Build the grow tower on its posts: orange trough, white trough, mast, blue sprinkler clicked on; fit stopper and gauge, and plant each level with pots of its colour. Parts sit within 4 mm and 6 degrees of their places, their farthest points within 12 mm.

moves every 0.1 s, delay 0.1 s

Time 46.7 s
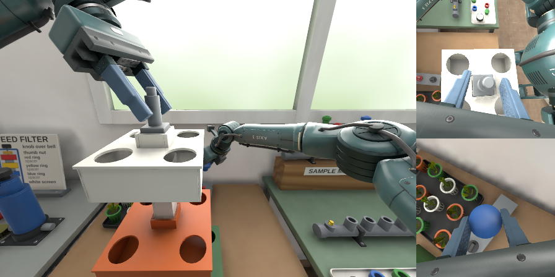C519 R494575383461582543574500567046e566522307 L478508307554583485474499403046e395505283 E500520

R492458469499494500500 L483499504500493500500
R492458469499495500500 L473503508500490500500e481506485
R492459469500495500500 L464510513500487499500e474511481
R492459469500494500500 L459516517500485499500
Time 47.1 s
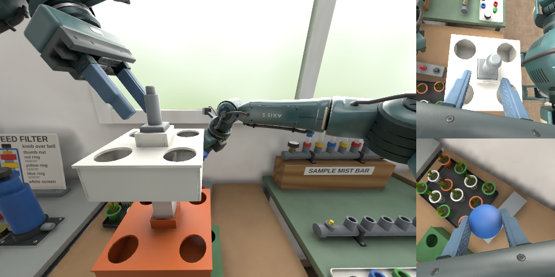C519 R490556370458582539568500573046e571511301 L469508310556583491486499401046e391506279 E500520

R491458470499494500500 L460521524500485499500
R492459470499495500500 L466524530500485499500
R492459470500495500500 L475527535500486500500
R492458470500495500500 L484530539500486500500
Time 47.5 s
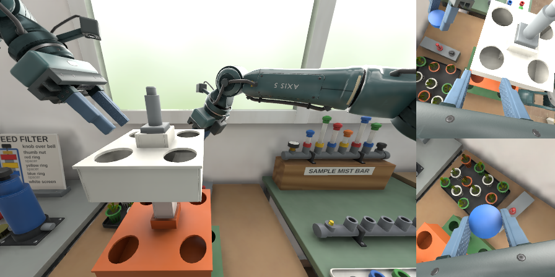C519 R487538356455582535562500578046e573502295 L454518321558582505509499400046e380515273 E500520

R492458470500495500500 L491532541500486500500
R491459470500495500500 L497535540500487500500e500508505
R491459469500495500500 L502536538501487500500
R491459468500494500500 L504537536501487500500
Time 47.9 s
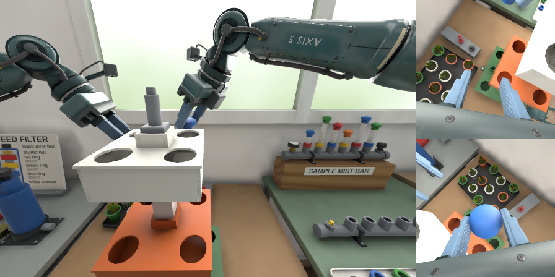C519 R483519343452582532556500583046e572495290 L450533338556582516529499404046e379520274 E500520

R491461468500494500500 L505538535500487500500
R492461467499495500500e490483484 L505539535500487500500
R492463465499495500500 L506539534501487500500
R492465462500494500500 L506539533501487500500
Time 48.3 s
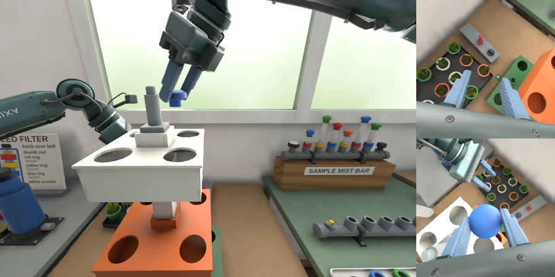C519 R479501328450582528549501587046e569488284 L453550354551582527547499412046e381524279 E500520

R494473463500494500500 L504540533500487500500
R495482464500495500500 L503541533500487500500e511507515
R496491470500496500500 L502540533500488500500e513506516
R498496478 L500539532500488500500
